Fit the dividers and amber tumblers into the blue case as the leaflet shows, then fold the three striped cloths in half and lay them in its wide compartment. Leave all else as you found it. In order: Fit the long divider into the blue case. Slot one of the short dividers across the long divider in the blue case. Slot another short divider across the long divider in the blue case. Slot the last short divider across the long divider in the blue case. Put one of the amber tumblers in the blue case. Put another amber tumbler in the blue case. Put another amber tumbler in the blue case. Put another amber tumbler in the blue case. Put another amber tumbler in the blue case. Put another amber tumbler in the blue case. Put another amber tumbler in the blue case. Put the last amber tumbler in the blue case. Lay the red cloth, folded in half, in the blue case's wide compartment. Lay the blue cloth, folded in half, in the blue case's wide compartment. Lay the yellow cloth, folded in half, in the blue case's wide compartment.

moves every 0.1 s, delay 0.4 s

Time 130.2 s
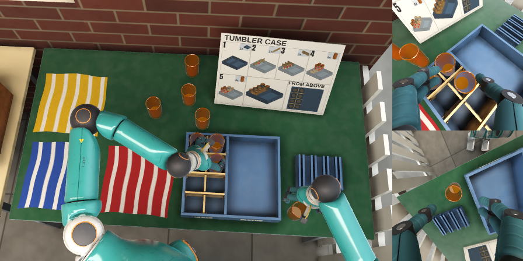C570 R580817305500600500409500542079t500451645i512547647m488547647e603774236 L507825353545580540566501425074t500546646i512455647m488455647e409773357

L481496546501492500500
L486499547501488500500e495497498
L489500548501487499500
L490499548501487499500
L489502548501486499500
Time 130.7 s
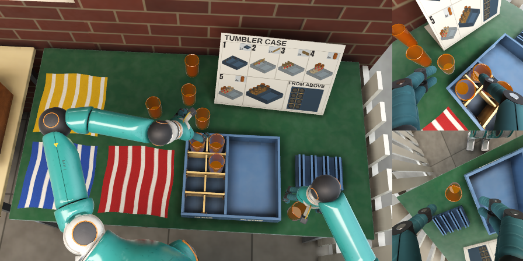C570 R580817305500600500409500542079t500451645i512547647m488547647e603774236 L493821377543580542569501428080t500549645i512452647m488452647e393772353

L489500548502486499500
L490500548502487499500
L493502548501488500500
L500507548501492500500
L507512546501496500500
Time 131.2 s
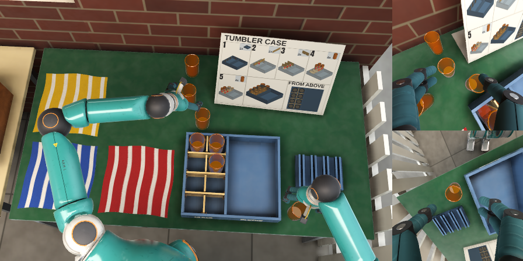C570 R580817305500600500409500542079t500451645i512547647m488547647e603774236 L486821404533578553585500447080t500549645i512452647m488452647e396773354

L510513541
L511512535
L509509526
L507506518
L504503509
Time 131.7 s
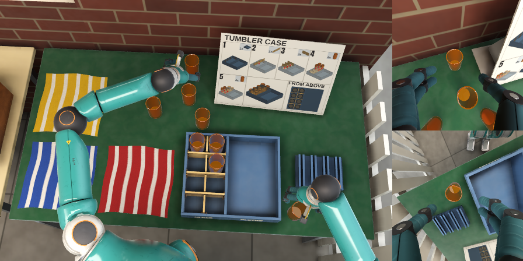C570 R580817305500600500409500542079t500451645i512547647m488547647e603774236 L486824430525578557592500460080t500549645i512452647m488452647e409778357

hold
hold
hold
L500504502
L501507504499500501500
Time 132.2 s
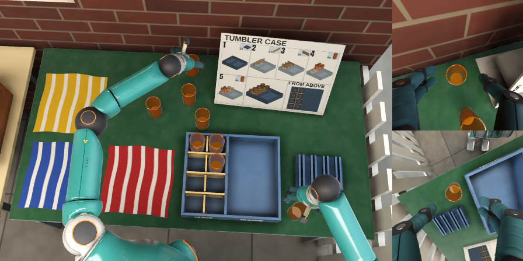C570 R580817305500600500409500542079t500451645i512547647m488547647e603774236 L489828440525578558592500460080t500549645i512452647m488452647e417781358

L502511506498500501500
L502513507498500501500
L501515507497500501500
L502515506
L502515504499500500500
